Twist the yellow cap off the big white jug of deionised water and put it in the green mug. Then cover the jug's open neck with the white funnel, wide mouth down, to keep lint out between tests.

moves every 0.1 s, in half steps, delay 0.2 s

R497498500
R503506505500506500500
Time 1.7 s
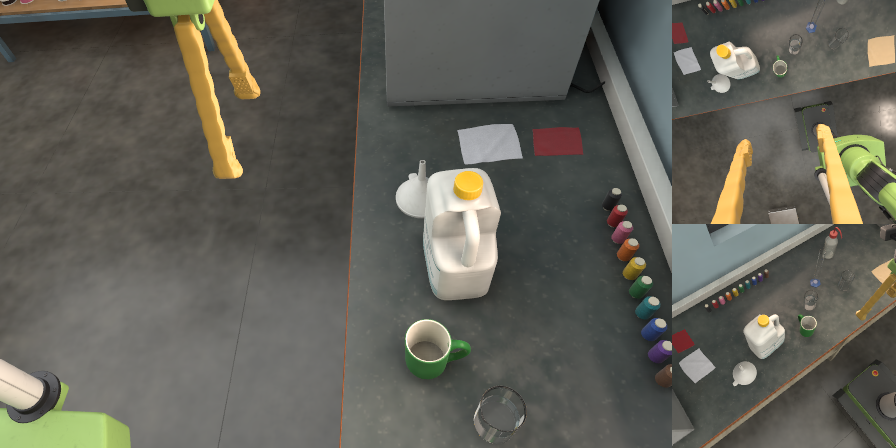C554 R468586341500600500491500400096e349534260

R514516512500516500500
R528530519500528500500
R540540526500538500500
R553550533500548500500
R564560538500558500500
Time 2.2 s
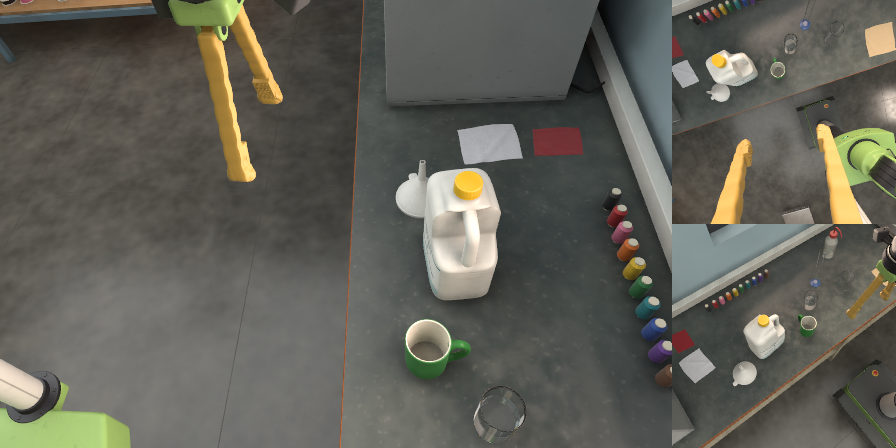C554 R473591343500600500477500403096e352534262

R572564542500564500500
R572562542499564498500
R573562544499564498500
R576562544502566499500
R574560543502564499500
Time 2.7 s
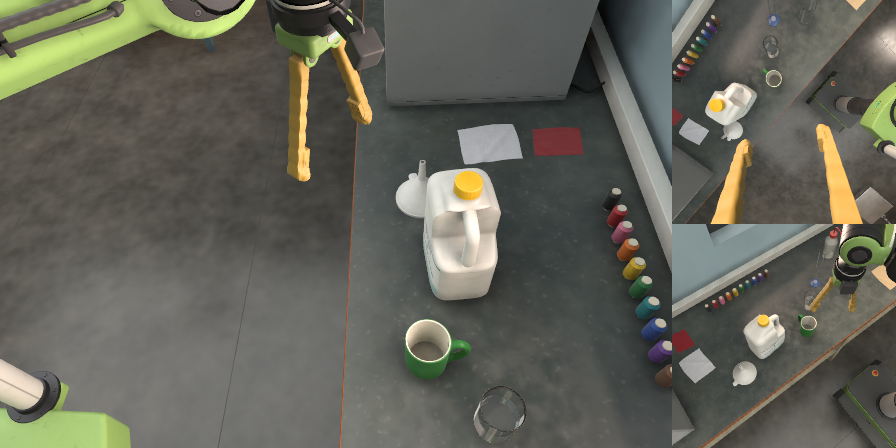C554 R491608354500600499429499430096e369536274

R572560542500564497500
R574560546500564497500
R576560544500564500500
R578560545500566500500
R576560544500564497500
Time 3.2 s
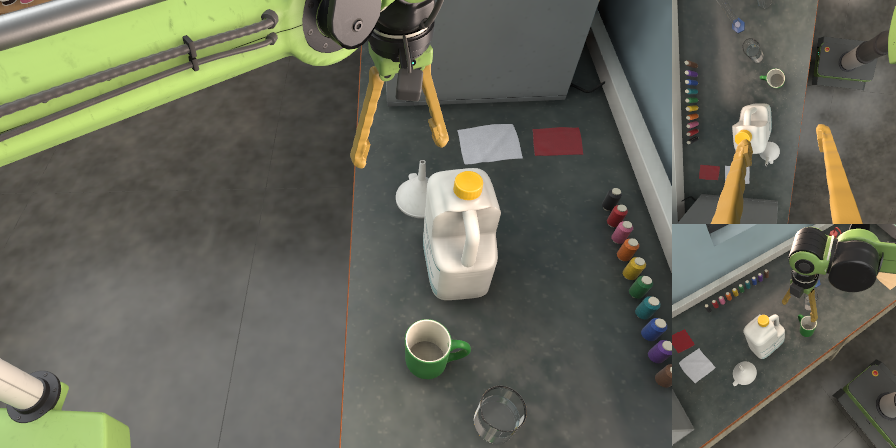C554 R513624366500600500401500484096e389542287

R572558542500564497500
R572560542500564497500
R568560540500558500500
R555554532502552499500
R539544524500542497500
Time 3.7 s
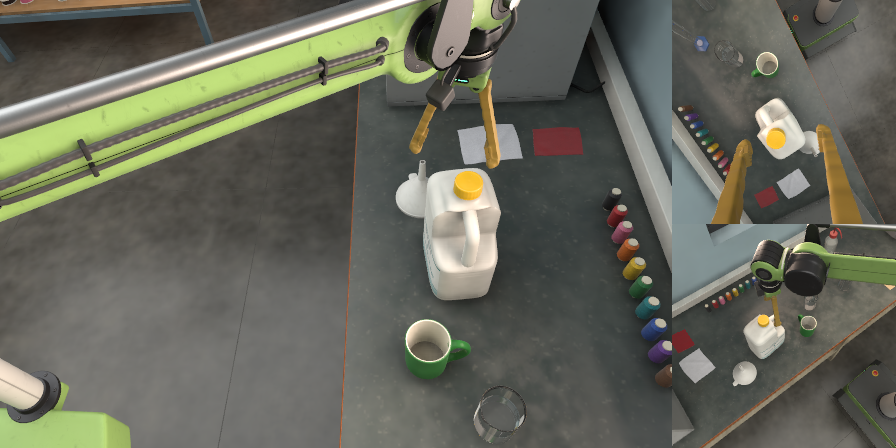C554 R532640376500600500407500537096e410554301

R522534514500528497500
R509522509500518500500
R502510503
R500502503
R497498500500500497500
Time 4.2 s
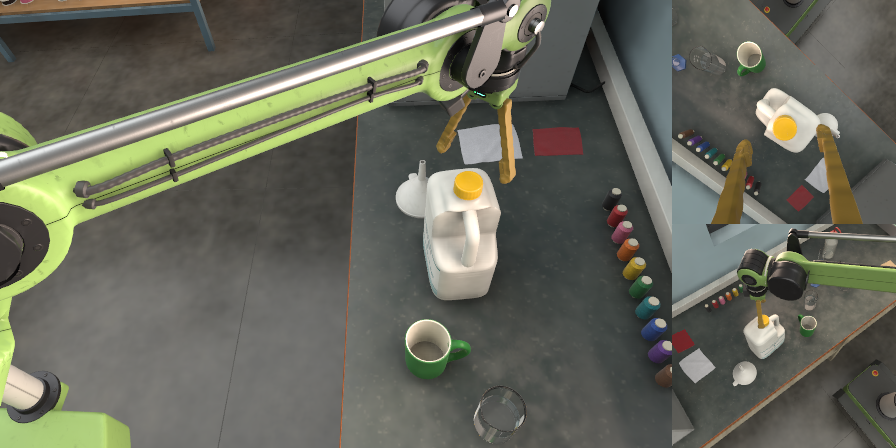C554 R542652382499600500425500567096e420563307

hold
hold
hold
hold
hold
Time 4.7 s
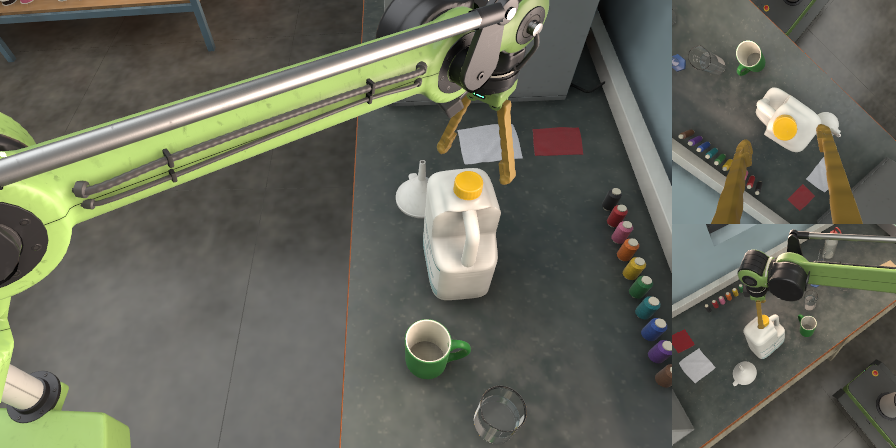C554 R542652382500600500426500567096e420563307

hold
R496494501
hold
hold
hold
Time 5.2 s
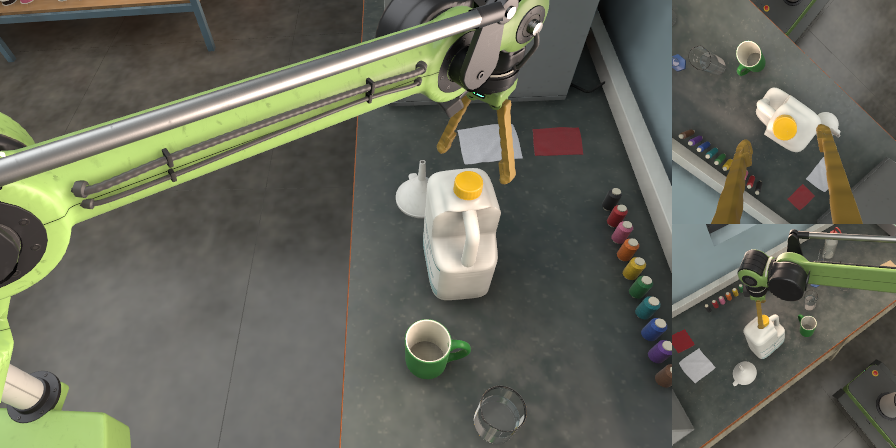C554 R542651382500600500425500567096e420562307

R496514501500500500474
R493530500
R493538500
R494540499
R496532501
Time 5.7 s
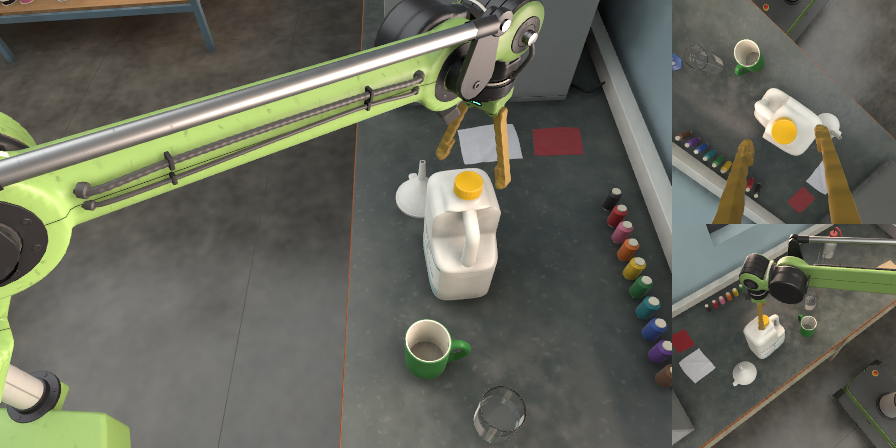C554 R541656382500600500425500567087e420563307

R498522501
R498512501
hold
hold
R497498500
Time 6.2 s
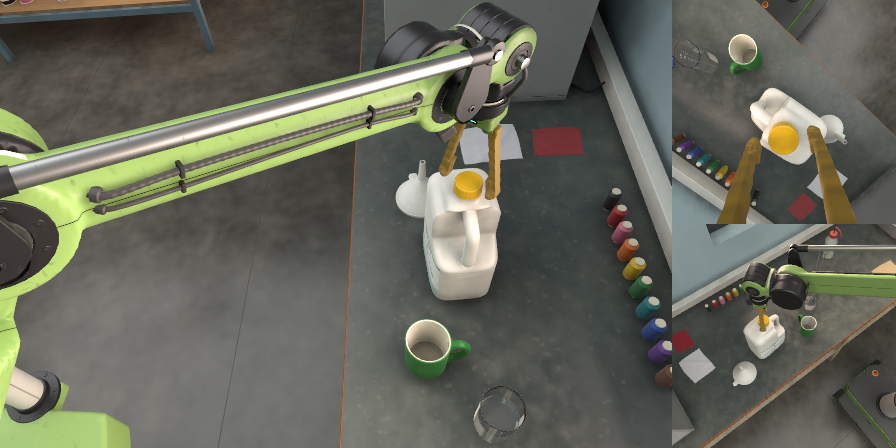C554 R541663382500600500425500567070e421564308

hold
hold
R497496502500500500460
R497498502500500500460
R497498500500500500460
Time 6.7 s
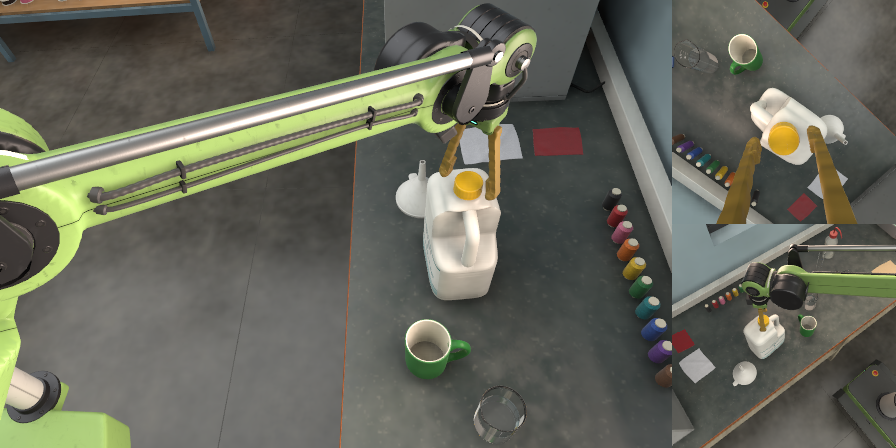C554 R541663382500600500425500567070e421564308

R497498500500500500460
R497496500500500500460
R497498502500500500460
R497498502500500500490
R497498502500500500490
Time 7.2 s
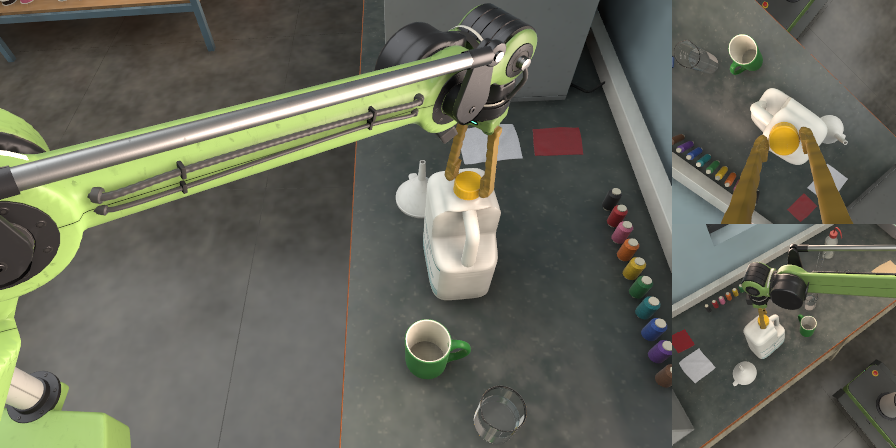C554 R541663381500600500425500567047e421564308

R497498502500498500490
R497498502500484500500
R497498502500464500500
R497498502500440500500
R497498502500424500500
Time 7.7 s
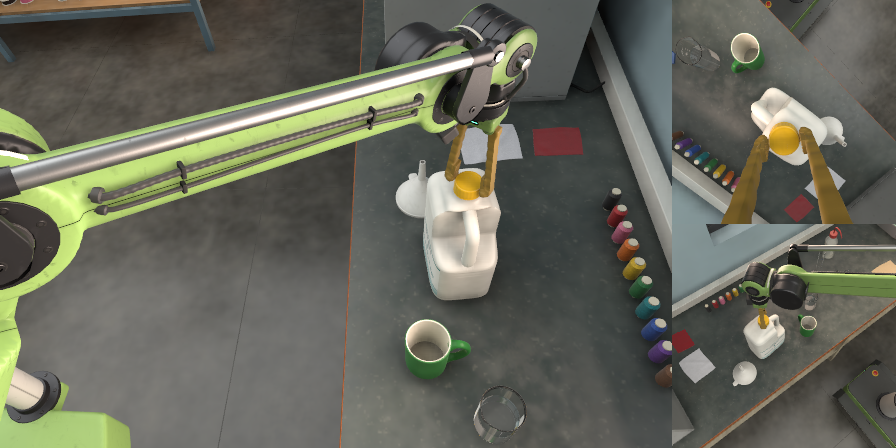C554 R541663381500600500421500562046e421564308

R497498502500412500500
R497498502500406500500
R497498502500402500500
R497498502500404500500
R497498502500404500500
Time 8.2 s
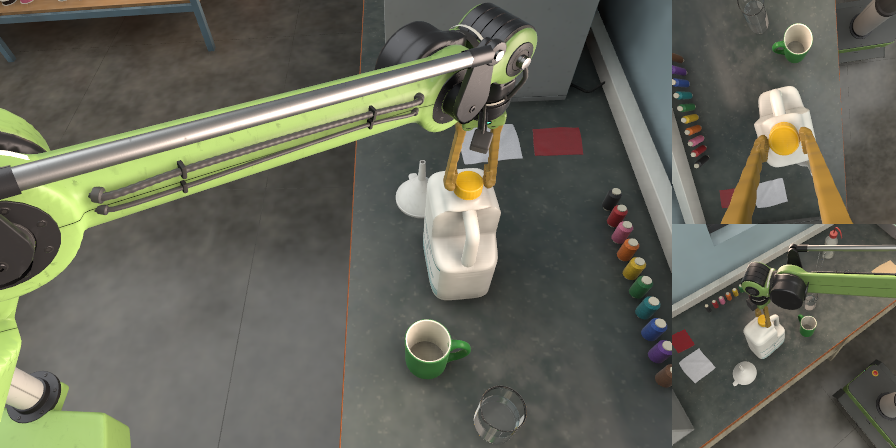C554 R541663381500600500400500493046e422564308

R495498503501404502500
R495498503501402502500
R494500502502404499500
R494500502502406499500
R497500502500402500500
